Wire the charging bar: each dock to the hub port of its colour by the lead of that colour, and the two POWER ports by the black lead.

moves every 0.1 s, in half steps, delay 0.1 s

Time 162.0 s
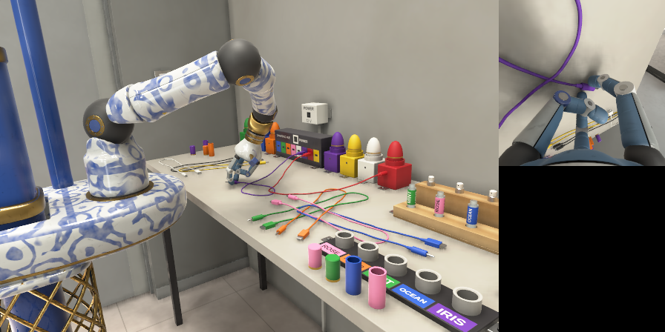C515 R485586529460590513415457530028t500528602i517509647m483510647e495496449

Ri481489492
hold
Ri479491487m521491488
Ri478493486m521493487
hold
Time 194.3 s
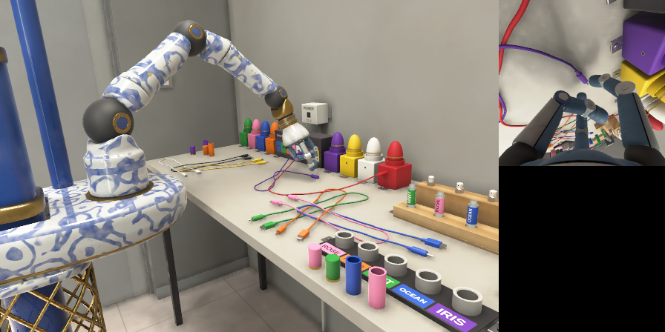C515 R544579534539591485584458466031t500528602i518511647m482510647e459476514

hold
hold
R502506500500514500500
R504510502500528500500
R504514504498540500500
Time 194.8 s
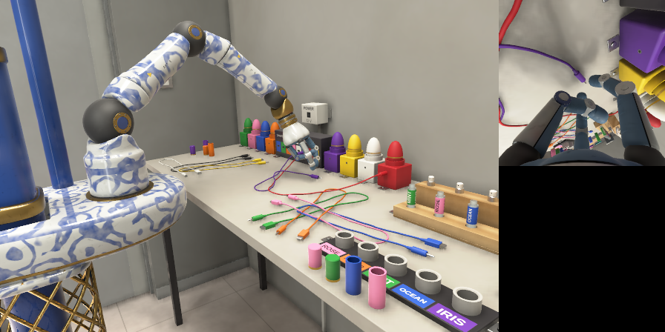C515 R544580533538591482582458461031t500528602i518511647m482510647e460479516

R504514504498546498500
R504516504500548498500
R504518504500544500500
R502520502500530500500
R502520500500514500500
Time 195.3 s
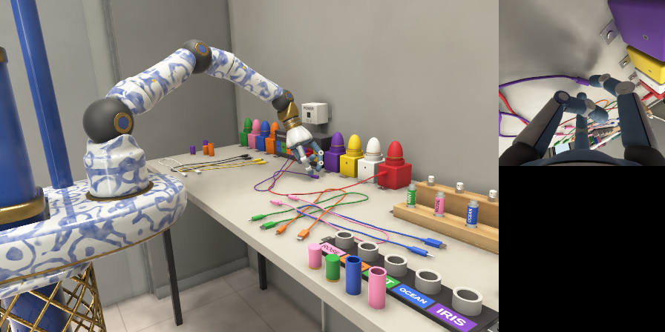C515 R545584534528590468560457432031t500528602i518511647m482510647e463491522

R500514500
R500508500
R500504500
hold
hold
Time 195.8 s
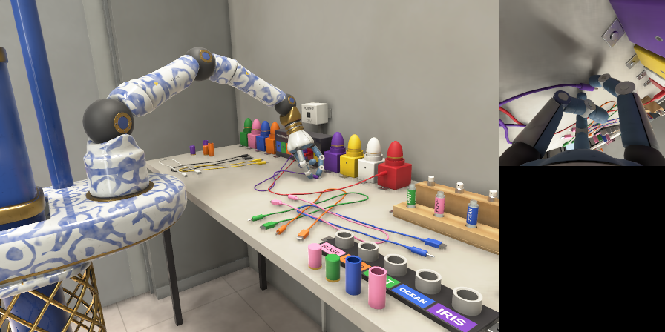C515 R545587534527590467557457430031t500528602i518511647m482510647e464493522

hold
R500502500
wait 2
R498500502
R496498502
R496498502
hold
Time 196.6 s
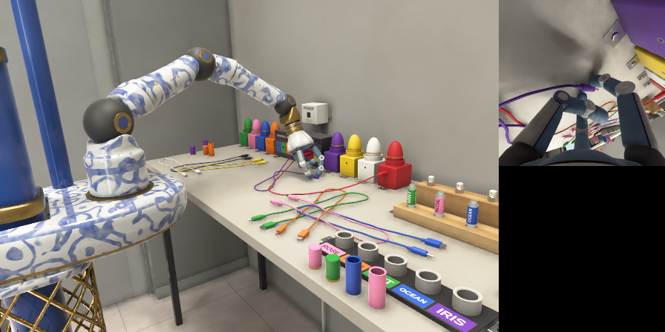C515 R545587534527590467557457430031t500528602i518511647m482511647e463493522

hold
hold
Ri484490495m517490494
Ri482489493m518490493
Ri482490492m517490492
Ri480490489m519491490
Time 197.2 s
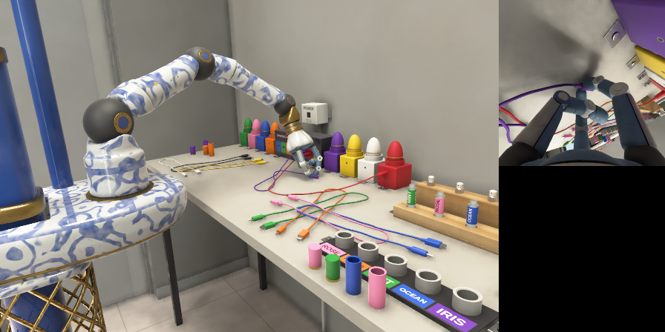C515 R545587534527590467557457430018t500528602i511504645m490504644e463493522

Ri479492488m520493489
Ri480494488
Ri480496489m520496489
hold
hold
hold
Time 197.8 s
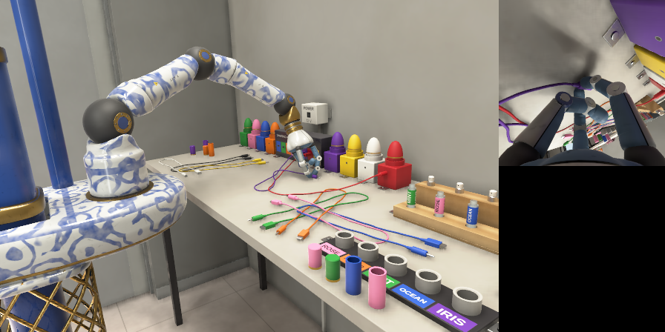C515 R545587534527590467557457430016t500528602i510500644m490500644e463493522

R498488502
R498474502
R500470500
R500478498
R500488500
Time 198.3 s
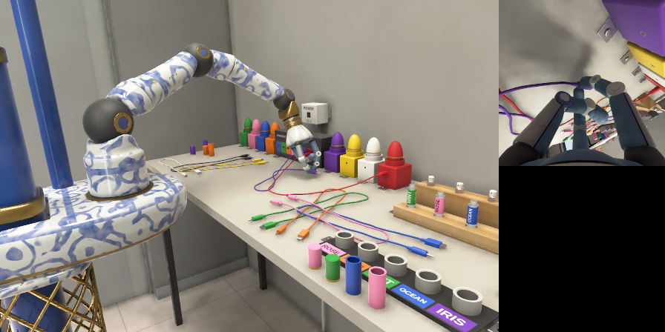C515 R544582534527590467558457430016t500528602i510500644m490500644e462490521

R500494500
hold
hold
R500490504500494500500
R500480508500484500500
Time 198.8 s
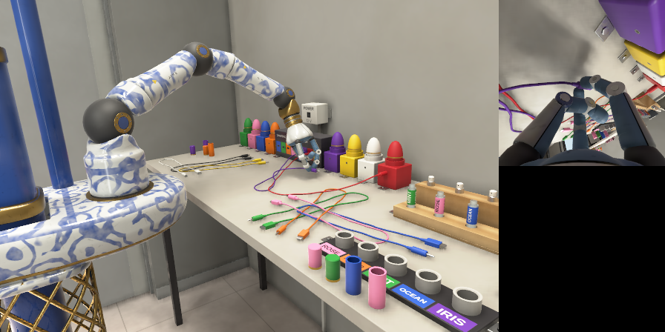C515 R544580535528590467559457431016t500528602i510500644m490500644e462489521

R500482508500466500500
R500490506500450500500
R500494502500444500500
R502494500500442500500
R502496500500440500500
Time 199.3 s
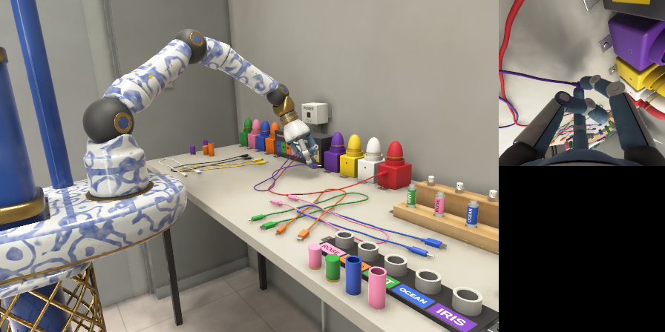C515 R545578537538590480580457457016t500528602i510500644m490500644e459481518

R502496500498440500500
R502496500498442500500
R504496500500442502500
R506498500500442502500
R508498500500442500500
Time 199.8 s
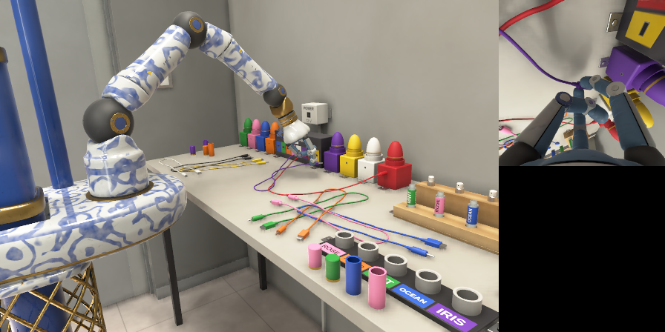C515 R546577538543590504590457510016t500528602i510500644m490500644e463470504

R508498502500442500500
R510498502500446502500
R516498505500462502500
R518500509502478502500
R514502509
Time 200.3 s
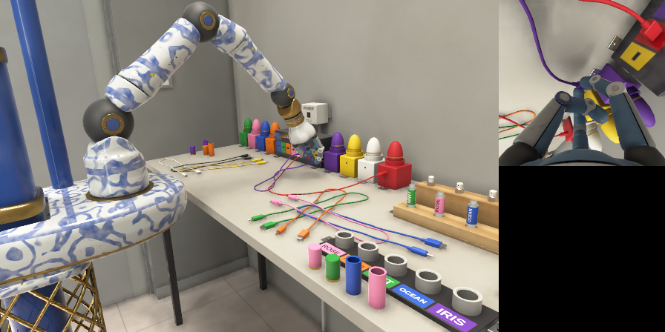C515 R549576540538590520579457544016t500528602i510500644m490500644e473469491

R510500504
R504500502
R502500502
hold
hold
hold
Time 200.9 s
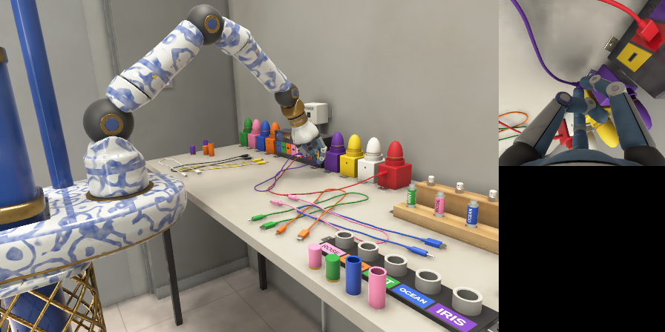C515 R551576541538590521579457544016t500528602i510500644m490500644e474471490

R512498509500498500500
R521496515
R521498513500498502500
R514500509
R512500507
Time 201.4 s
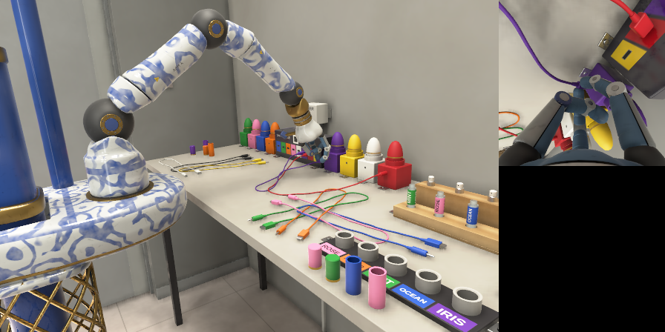C515 R555576543536591521578458546016t500528602i510500644m490500644e477474490

R512500509
R512498509500500498500
R512498507
R512500507
R512500507
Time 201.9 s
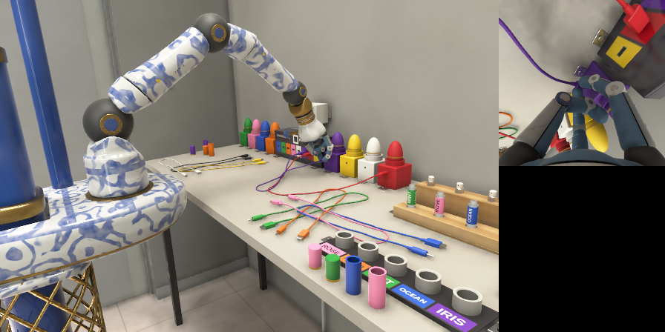C515 R557575545537591521578457546017t500528602i510497644m490497643e478476492

R508500506
hold
R504500502
hold
Ri501503499m499503499
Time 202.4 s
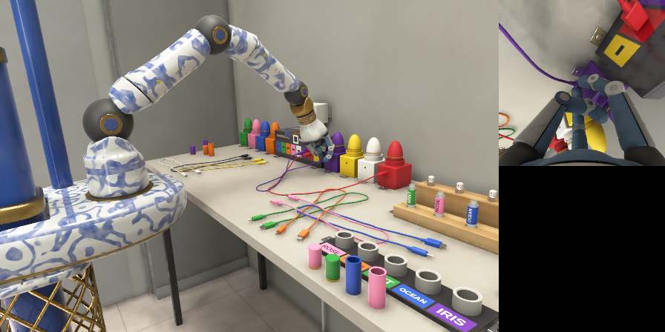C515 R558576545537591521578458546017t500528602i510496644m490496643e478477492

Ri511507499m489507499
hold
Ri513507500m487507500
Ri505507503m495507503
Ri499505504m501506504
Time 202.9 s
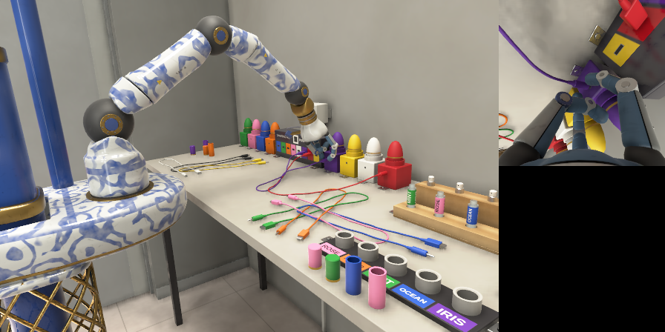C515 R558576546537590521578457545032t500528602i522505643m478505643e479477492

Ri496504503m504504503
Ri495502502m504502502
Rm503501501
hold
hold
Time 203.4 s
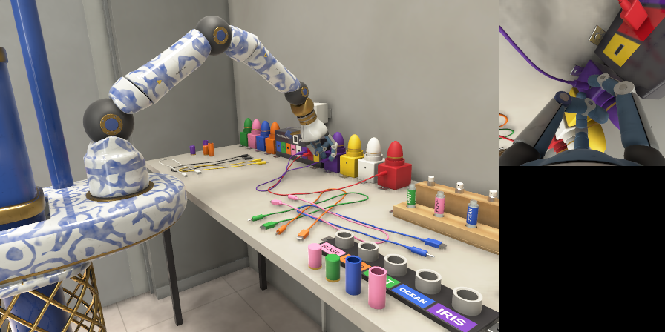C515 R558576546537590521578457545029t500528602i517509647m483509647e479477492

R481494489502500496500t500500499
R465492478504498492500
R469502480504498492500t500500501
R486516491t500500501
R498516500
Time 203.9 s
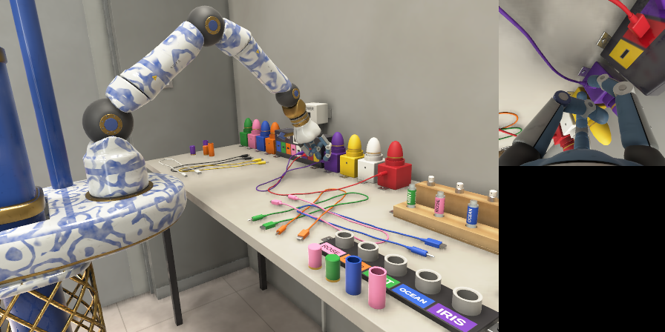C515 R553576543541588524576452545029t500529603i517509647m483509647e475472491

R500508498
hold
R500500500
Rt500500499
hold
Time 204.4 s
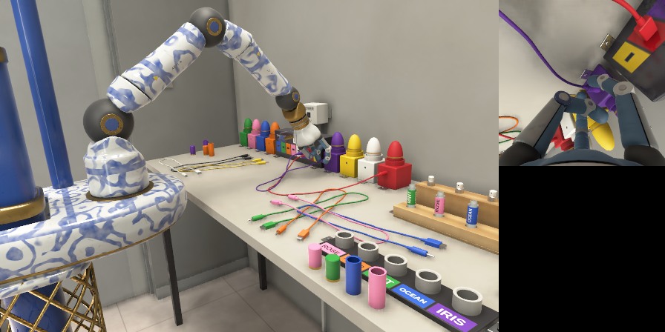C515 R553577543541588524576453545029t500529602i517509647m483509647e475472491

Rt500500501i497499500m503499500
Rt500500501
hold
Ri497498500m503498500
Rt500500499
Ri497498500m503498500
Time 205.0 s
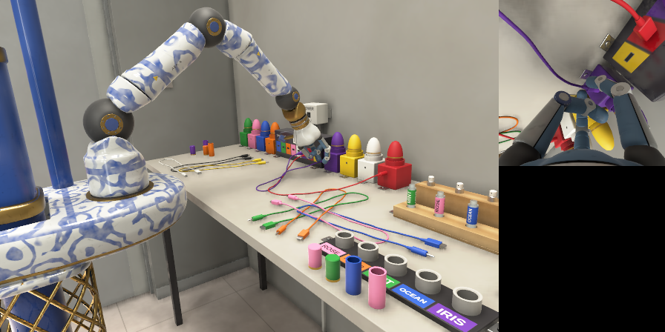C515 R553577543541588524576453545024t500528603i513508647m487508647e475472491

Ri497499500m503498500
Ri497498500
Rt500500501i497498500m503498500
Ri496498499
Rt500499499i495498498
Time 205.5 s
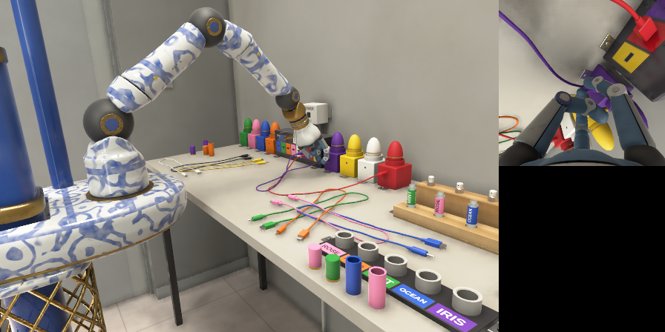C515 R553577543541588524576453545018t500528603i510505647m490505647e475472491

Rt500499500i494498498m504499499
Rt500499500i494498497m505499498
Rt500501501i494498497m506498497
R506500502t500501500i494499496m507498496
R512500507m508498496
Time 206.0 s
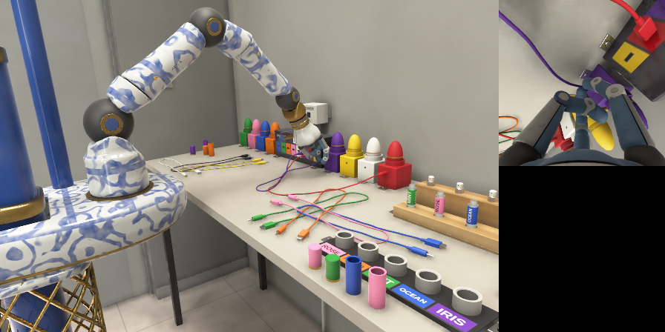C515 R553577543541588524576453545016t500528603i509504647m491504647e475473491

R514498507m508499496
R512498507i494503498m509503497
R510498506i493508499m508507498
hold
hold
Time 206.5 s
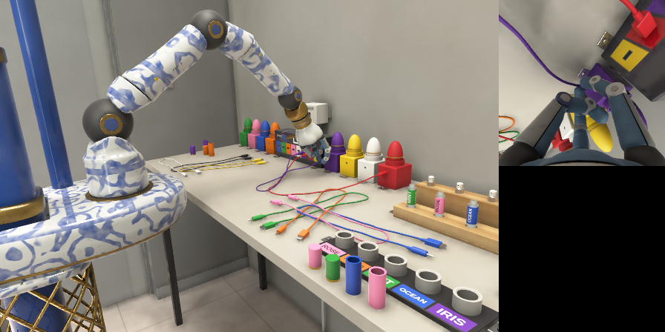C515 R555577544540588523576453545015t500529602i509500645m492500645e476474491

hold
Ri489498493m510498493
Ri482495487m517495487
Ri483496488m516496488
Ri484499491m515499491
Ri487502494m515501493
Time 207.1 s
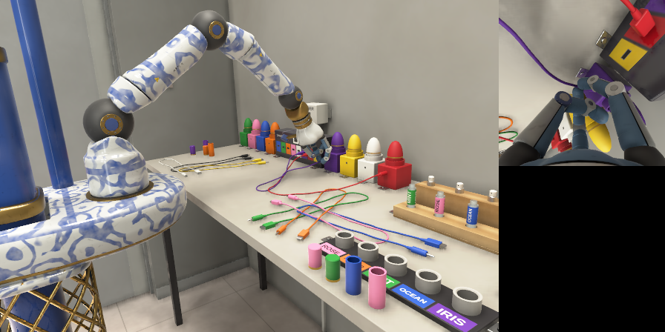C515 R556577544541588524576453545014t500529602i507496641m492497642e476474491

hold
Ri487503495
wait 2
R508500504
R516500509
R519500513
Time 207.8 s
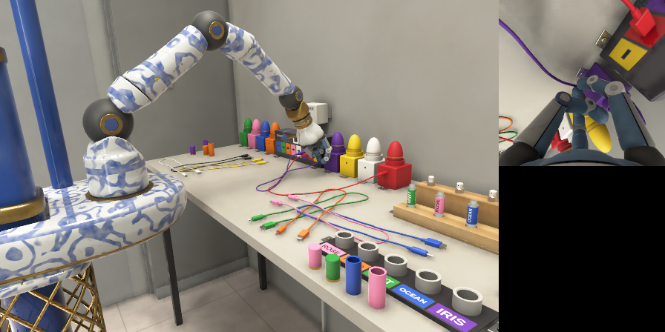C515 R556577544540588523576453545015t500529602i507494641m492495642e477475492

R523498515
R525500515
R527500517
R529500519
R531502520
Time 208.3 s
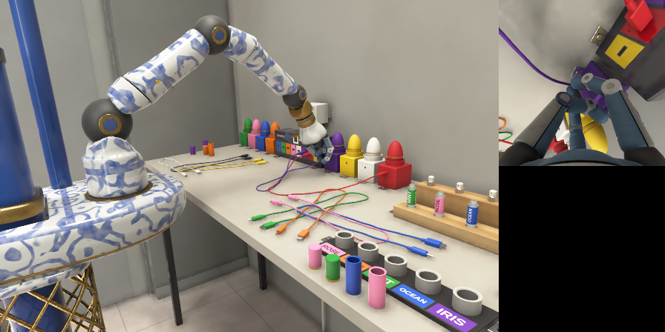C515 R559577546540589523576454545025t500529602i507485636m492486638e479478492

R527502517
hold
hold
R527502517
R533502522
hold
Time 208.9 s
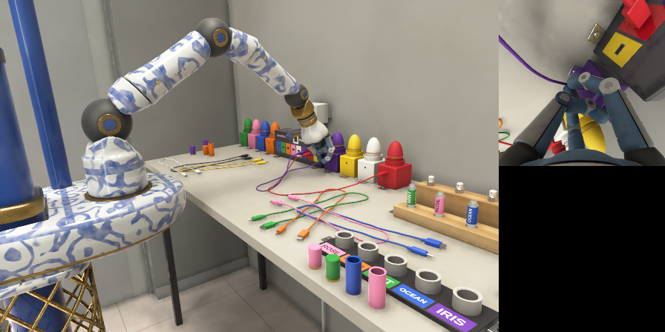C515 R560577546539589523577455545030t500529602i507480634m492481635e480480493

R529502519
hold
hold
R506504504
R488504493
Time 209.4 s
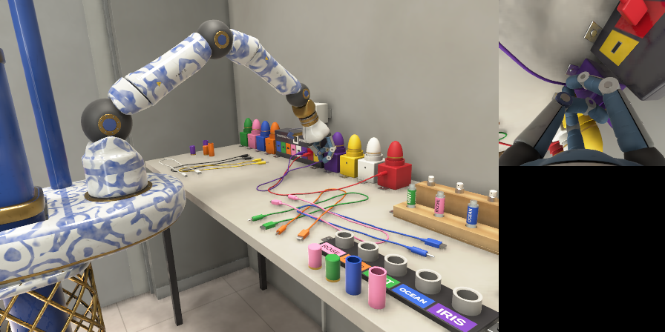C515 R561576547539589523577455545030t500529602i507481634m492482635e479479493

R475504485
R473504485
R483504489i486505495m516504493
R492502496i485498492m516496490
hold
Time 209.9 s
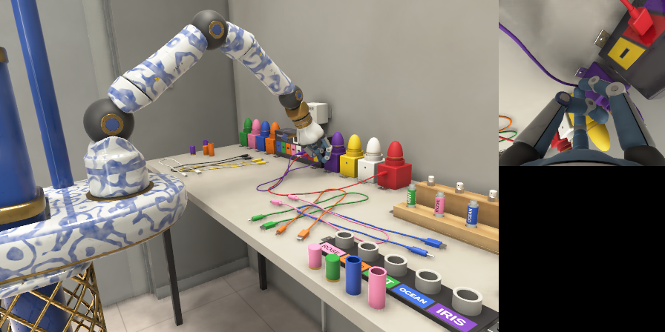C515 R556577544541588524576453545013t500529602i507500643m493500643e476474491

Ri485495490m515494490
Ri506504501m495503501
Ri511506499m489507499
Ri511506499m489506499
Ri512507499m488507499
Ri506506503m493506503
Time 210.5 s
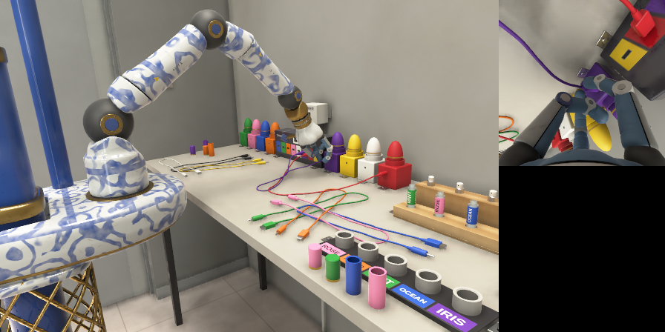C515 R555577544541588524576453545026t500529602i516505642m484506642e476474491

Ri502504504m498504504
Ri498502504m501502504
Rm503500502
hold
hold
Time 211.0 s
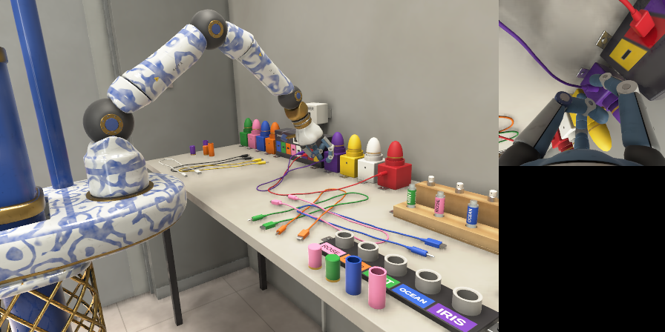C515 R555577544541588524576453545032t500529602i519510646m481510646e476474491

R481492489500502500500
R459482480500504500500
R436466489500508500500
R425458510500512502500
R422468546498516504500
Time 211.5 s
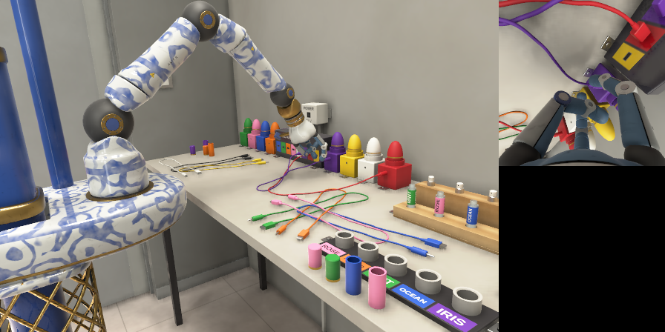C515 R547573541542588523577453543031t500529602i519510646m482510646e470467491

R420482576498518504500e433488563
R421490592498518502500
R421492592500518502500
R419494592500520502500
R421498592498520502500
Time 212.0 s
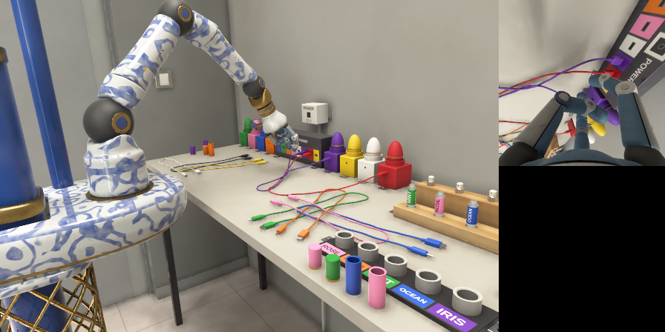C515 R524568562542589515585455529031t500529602i519510646m482510646e449464510

R421500594498518502500
R423506592500516502500
R430526579500514502500
R445546563500512502500
R470550537500508500500
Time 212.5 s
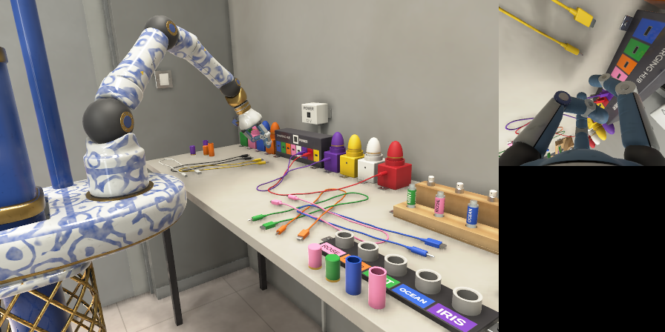C515 R505572584542590507589457516031t500529602i519510646m482510646e437474524

R489544514502504500500
R500524500
hold
R500500498
hold
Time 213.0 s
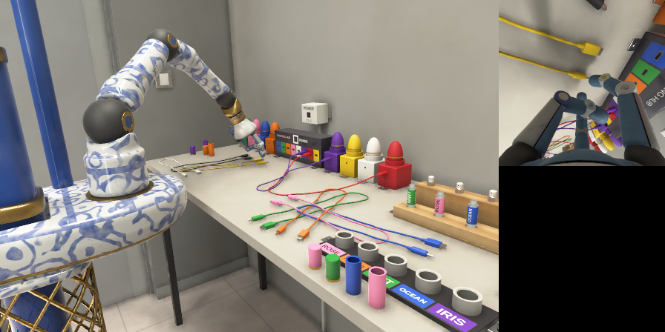C515 R502579587542590506589457513031t500529602i519510646m482510646e437478527

R500500500
R496508500
R492516500500502500500
R494524500
R498528500500504502500
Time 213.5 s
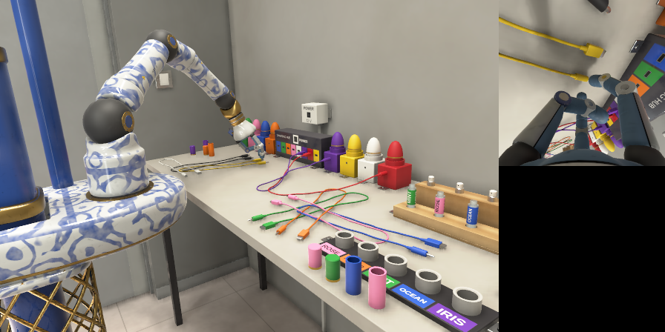C515 R501582587542590506590457512031t500529602i519510646m482510646e436480528

R500526498
R500520498
R500512500
R500506500
R500502500
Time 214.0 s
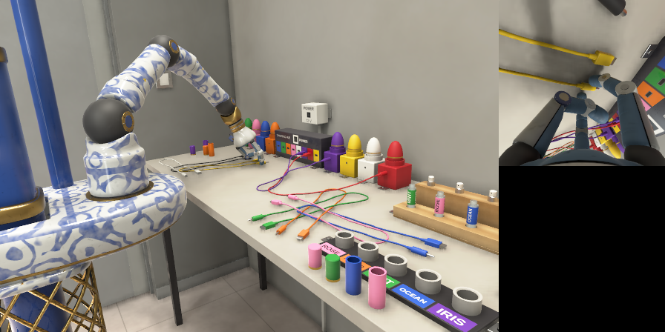C515 R501587587542591505590458511031t500529602i519510646m482510646e437483530

Rm500501500
hold
Rm499501501
Ri499500501m499500501
R500500500500496500500
R498500500500494500500
R500500500m499499501
Ri500499500
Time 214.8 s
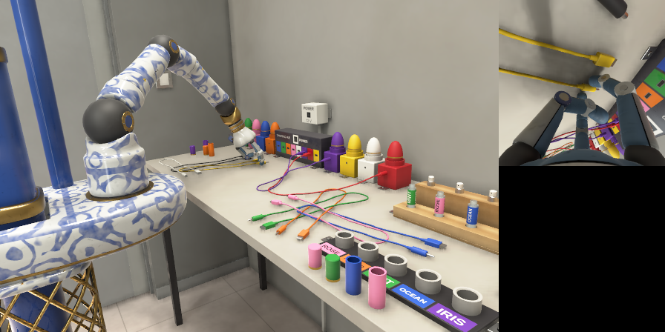C515 R501587587542591506590458514031t500529602i517511647m482511647e437482530

R500500500i501498499m500499500
Ri501499499m500499499
hold
Ri500501500m501499498
R500498500
hold
Rm500501501
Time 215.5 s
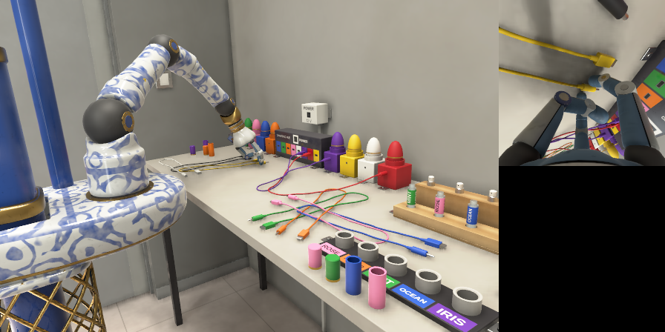C515 R501587587541591506590458514030t500529602i518510646m482510645e437482530

Rm499501501
hold
Ri491495500m509495500
Ri482489493m518490493
Ri481489492m519489492
Ri479488486m517490490
Ri477490484m522491486
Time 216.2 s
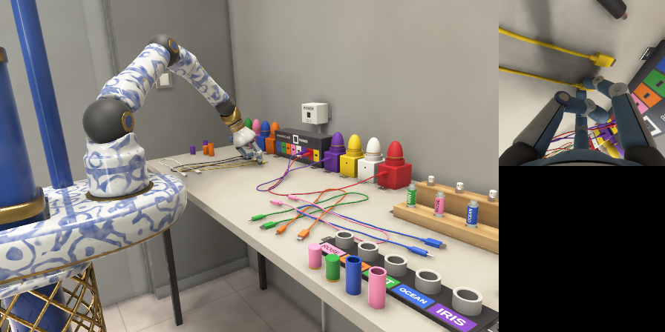C515 R501587587542591506590458513017t500529602i510503645m490503645e437482530

Ri478493485m522493486
Rm522496486
Ri479497487m522497487
hold
hold
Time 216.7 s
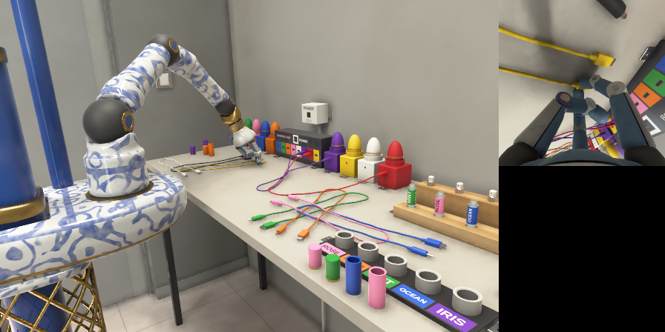C515 R501586587542591506590458514016t500529602i510499644m490499643e437482529

R500486500
R500472500
R500468500
R500478498
R500488500
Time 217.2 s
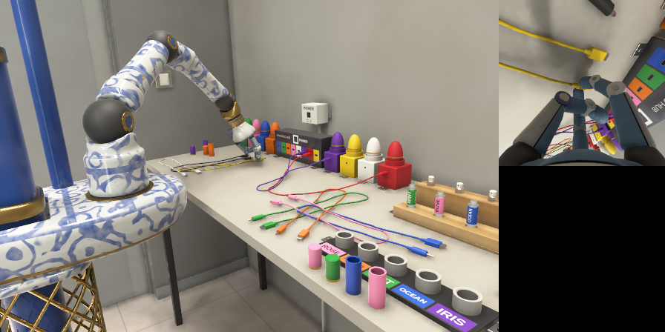C515 R501581587541591506590458514016t500529602i510499644m490499643e436479528

hold
hold
hold
R496478496
R494454490500498500500
R508438468500496500500
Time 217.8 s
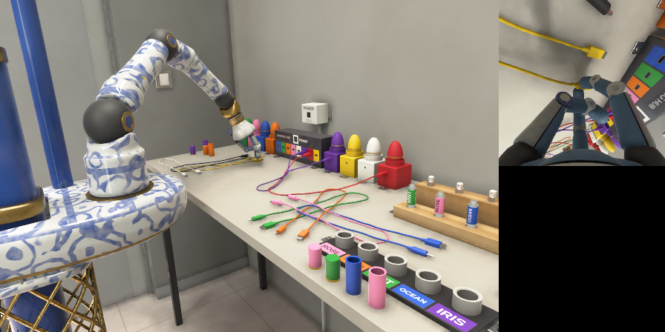C515 R500578587542591506590458514016t500529602i510499644m490499643e435475526

R529440447500492500500
R550460426498490500500
R562482415498490500500
R568498411500488500500
R568504409500488500500
